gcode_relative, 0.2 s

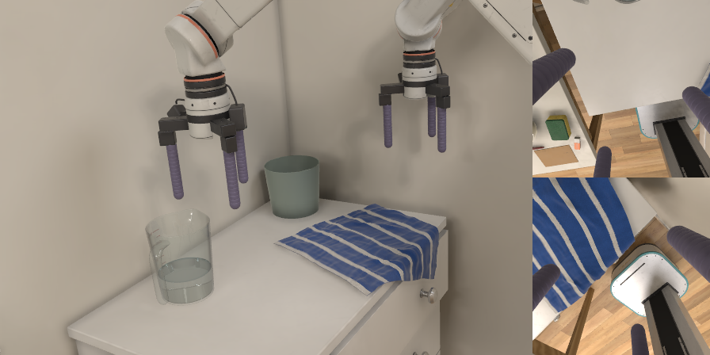R 523 -252 1005, 0 0 -100, 0 -100 0, 116. L 671 234 1048, 0 0 -100, 0 -100 0, 116. Camera 51 948 1383, 56 -76 -32, -82 -56 -10

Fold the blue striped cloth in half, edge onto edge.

G4 P0
